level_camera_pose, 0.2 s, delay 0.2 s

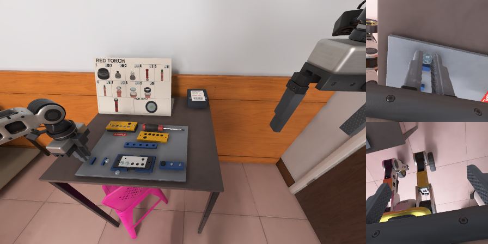R 221 148 163, 0 100 0, 100 0 -6, 110. L -371 421 289, 0 100 0, 6 0 100, 14. Base. Camera 462, 0 66 75, 100 0 0
R555537291500600500600500494110 L407605322500600500506500600014 B500500500

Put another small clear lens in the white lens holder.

L411598322500600500506500600009
